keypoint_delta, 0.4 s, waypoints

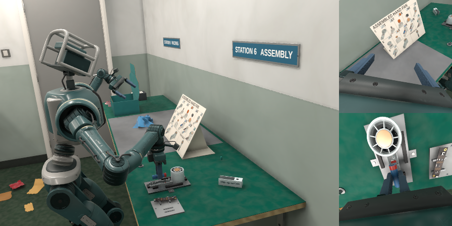R -90 637 1213, -1 100 0, 27 0 -96, 17. L -286 378 1875, 79 58 -20, -49 41 -77, 110. Base. Camera 694, -2 28 96, 100 7 0

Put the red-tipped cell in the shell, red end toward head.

R501506499504500485495500517 L500500500 B500500500
